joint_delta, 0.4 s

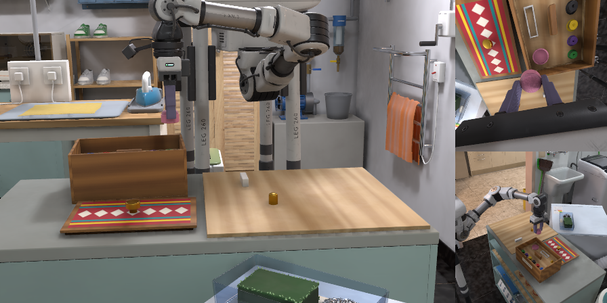R joints -9 113 80 91 66 99 11, 627 -335 196, 0 0 -100, -99 12 0, 39. Torso joints 560. Base. Camera 1835 -526 390, -94 25 -23, 26 97 -2

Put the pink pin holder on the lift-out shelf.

R508460527587532448425490 T501 B500500500
